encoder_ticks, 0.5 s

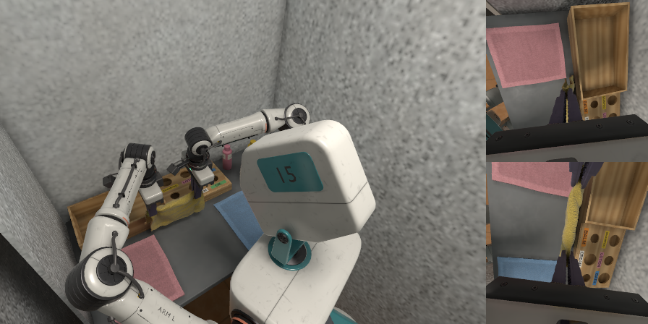R joints 135 18 -111 91 -58 85 -9, 462 -73 941, 17 -5 -98, 94 -30 17, 5. L joints 134 18 -115 80 127 -83 -54, 507 78 958, 15 -5 -99, 94 -29 16, 5. Torso joints 171. Base. Camera -39 363 1666, 44 -61 -66, -79 -61 4
3584,2257,780,3084,1391,3010,1951,5,3573,2257,741,2959,3490,1106,1429,5,171,0,0,2048

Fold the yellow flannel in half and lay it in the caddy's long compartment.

3586,2257,780,3086,1390,3008,1951,0,3575,2258,741,2963,3488,1109,1432,0,171,-3,0,2048
